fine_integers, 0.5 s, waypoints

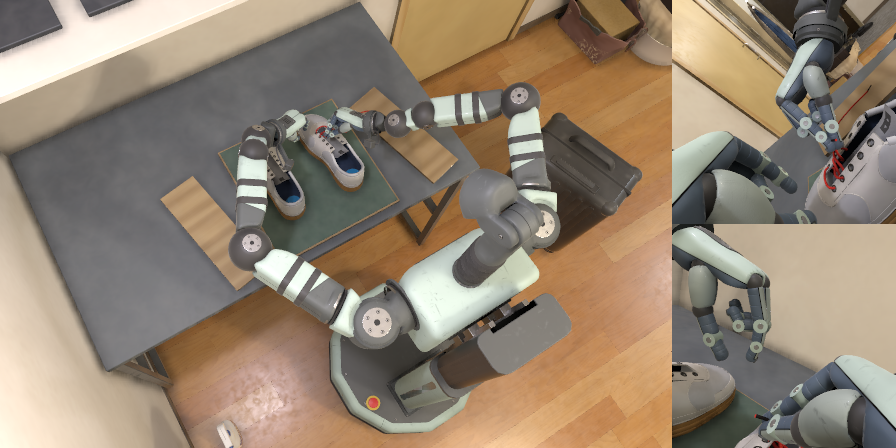R 581 2 894, 11 63 -77, 95 15 26, 0, tips 12 36 106, 16 42 105, 6 37 55, -8 36 49. L 608 71 920, 7 -28 -96, -33 90 -29, 9, tips 12 -24 105, 13 -55 106, 5 -36 62, -8 -34 55. Base. Camera -35 455 2260, 26 -23 -94, -52 -85 6
58067,152,89391,-16550,-21247,-8585,0,1222,3583,10555,1553,4247,10539,553,3707,5518,-844,3557,4904,60754,7140,92032,-5403,30358,-4568,936,1231,-2364,10458,1281,-5477,10570,515,-3643,6228,-843,-3351,5526,0,0,0

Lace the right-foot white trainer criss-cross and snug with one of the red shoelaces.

58273,150,93838,-17074,-16857,-10953,0,1308,4854,10164,1565,3207,10127,551,3707,5505,-841,3579,4875,60754,7149,92032,-5405,30361,-4564,919,1210,-2402,10394,1274,-5456,10568,509,-3640,6234,-847,-3376,5466,-6,1,0
